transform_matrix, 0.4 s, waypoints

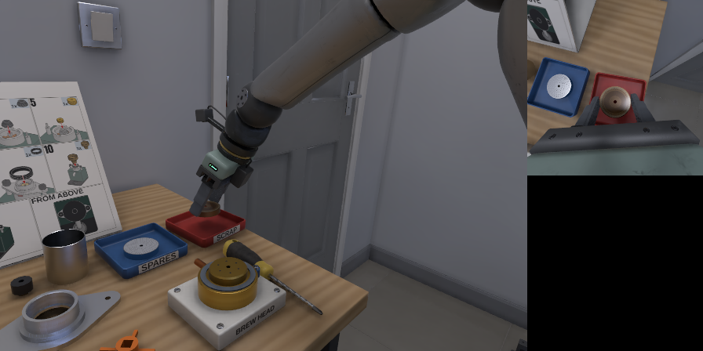R 635 51 57, 43 16 -89, 35 -94 0, 56. Camera 134 433 323, 65 -70 -31, -72 -69 5
matrix: 0.833 0.345 0.433 0.635 0.307 -0.938 0.159 0.051 0.461 0.000 -0.887 0.057; gripper: 0.056

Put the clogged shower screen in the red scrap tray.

matrix: 0.833 0.346 0.433 0.636 0.307 -0.938 0.159 0.051 0.461 0.001 -0.887 0.033; gripper: 0.050
